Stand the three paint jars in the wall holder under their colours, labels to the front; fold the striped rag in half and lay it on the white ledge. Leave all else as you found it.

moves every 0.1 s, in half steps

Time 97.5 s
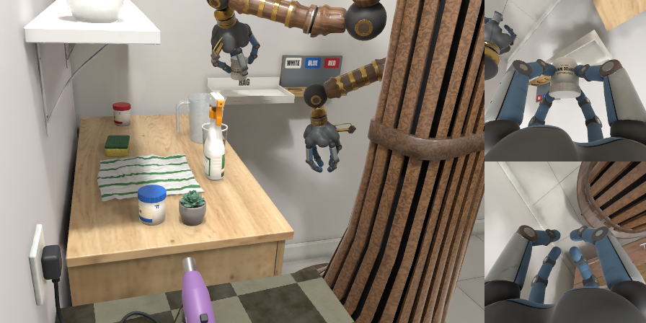C524 R590662619527595513417530454033t500473679i526500679m500526679r474500679e655536594 L504574620524580556411541479054t500536678i537500678m500462678r464500678e588527556

L424510508507520503500
L437508514504516502500
L460506517502508501500m499521491
L475504522500502500500
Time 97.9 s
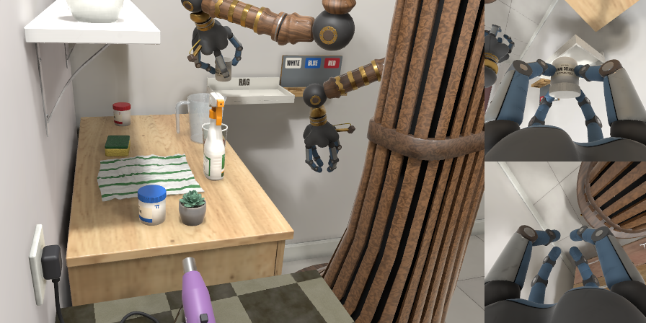C524 R589662619527595513417530454033t500473679i526500679m500526679r474500679e655536594 L490577623530578554409541491054t500536678i538500678m500462678r464500678e566534546

L480500526500500500500
L484502526498498499500
L492504527496496498500e470502493
L500504530496494498500e505494539
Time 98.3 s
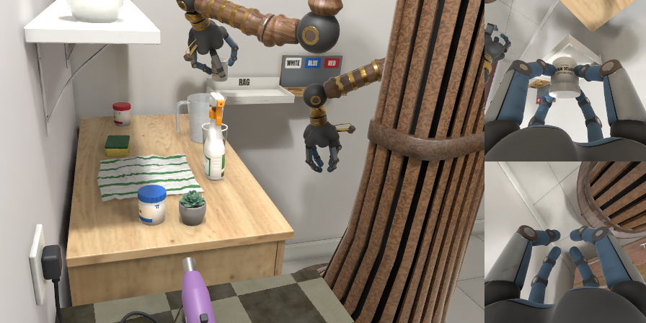C524 R589662619527595513417530454033t500473679i526500679m500526679r474500679e655536594 L487578629531580552410542489054t500536678i538500678m500462678r464500678e555535539

L503500538496492500500
L509500543494490499500
L530502557489482500500
L551504573487474499500e524498506
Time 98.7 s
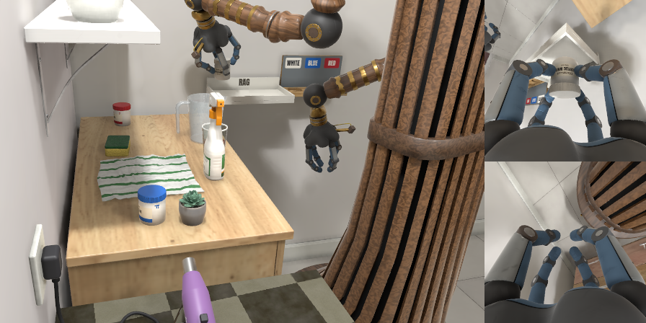C524 R589662619527595513417530454033t500473679i526500679m500526679r474500679e655536594 L491579640527583550412542477054t500536678i538500678m500462678r464500678e558533549

L571504573489472500500e505508463
L581502564493472501500e478514427
L589502555495472502500e458514416
L596504551497472501500
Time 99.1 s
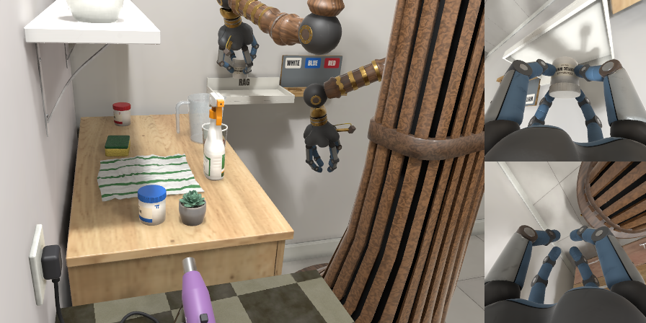C524 R590662619527595513417530454033t500473679i526500679m500526679r474500679e655536594 L508581655515586549419539456054t500536678i538500678m500462678r464500678e555535537

L600504546499472502500
L601504545499472502500
L602502541499474502500
L605502540501474503500
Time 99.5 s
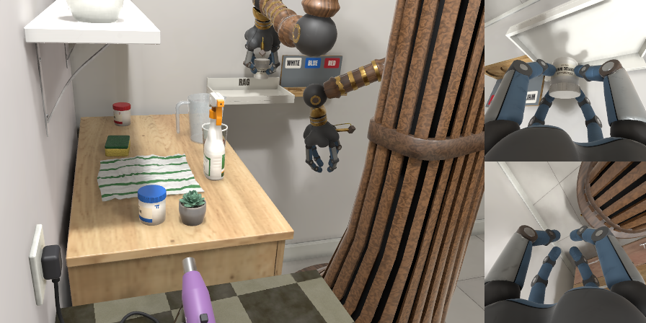C524 R589662619527595513417530454033t500473679i526500679m500526679r474500679e655536594 L529582665504587549430537440054t500536678i538500678m500462678r464500678e551536530

L606502538501474503500
L605502535502476501500
L604502533504476502500t500487494m498521490
L600502531503476503500
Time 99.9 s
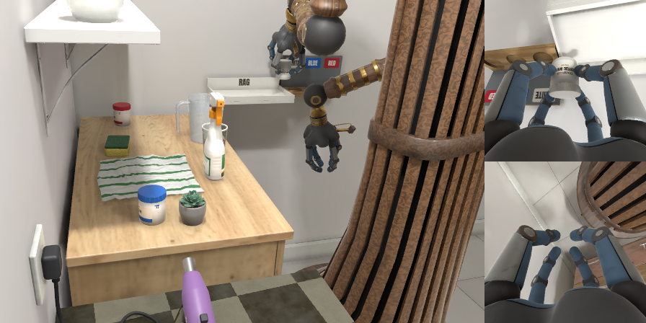C524 R590662619527595513417530454033t500473679i526500679m500526679r474500679e655536594 L551583673492586550442537428054t500536678i538500678m500462678r464500678e557536534

L589502526501480503500
L575502522502484501500
L553500515502488501500e542494519
L534500506502492501500
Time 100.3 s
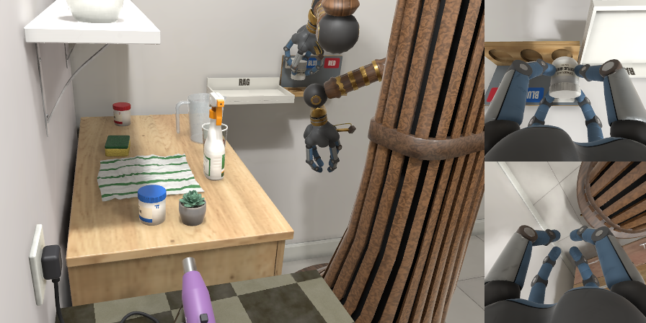C524 R590662619527595513417530454033t500473679i526500679m500526679r474500679e655536594 L565584678486585550450537422054t500537678i538501678m500462678r464500678e567535539

L519500502
hold
L499496497500500500500
hold
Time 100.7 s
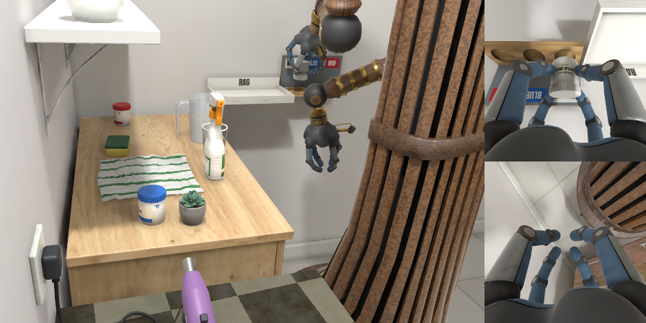C524 R590662619527595513417530454033t500473679i526500679m500526679r474500679e655536594 L566584679485585550451537421054t500537678i538501678m500462678r464500678e569534540

L500498500
L497506512
L494516524502500501500
L489530535504500502500
